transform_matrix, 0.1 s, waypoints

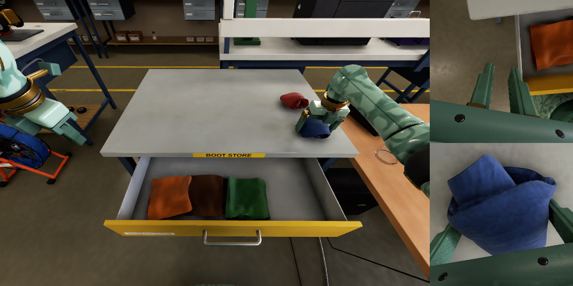R 649 -381 818, 7 0 -100, -10 -99 0, 106. L 469 346 965, 18 1 -98, -33 -94 -7, 20. Base. Head 0 49. Camera 193 0 1260, 66 0 -75, 0 -100 0
right matrix: 0.992 -0.105 0.068 0.649 -0.105 -0.995 -0.004 -0.381 0.068 -0.003 -0.998 0.818; gripper: 0.106
left matrix: 0.925 -0.334 0.178 0.469 -0.341 -0.940 0.007 0.346 0.165 -0.067 -0.984 0.965; gripper: 0.020
base: 0.000 0.000 0.000
head: 0.000 0.849

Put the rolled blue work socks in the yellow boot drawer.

right matrix: 0.993 -0.096 0.069 0.649 -0.096 -0.995 -0.003 -0.381 0.069 -0.003 -0.998 0.819; gripper: 0.105
left matrix: 0.927 -0.330 0.181 0.468 -0.337 -0.942 0.010 0.346 0.167 -0.070 -0.983 0.965
base: -0.001 0.000 0.000
head: 0.000 0.838
